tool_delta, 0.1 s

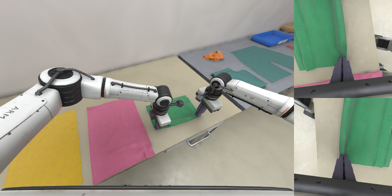R 307 558 343, 0 100 0, -30 0 95, 3. L 59 558 263, 0 100 0, 30 0 -95, 3. Base. Head 0 50. Camera 1373, 0 77 64, 100 0 0

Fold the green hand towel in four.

R499501501500500500498 L500498501500500500502 B500500500
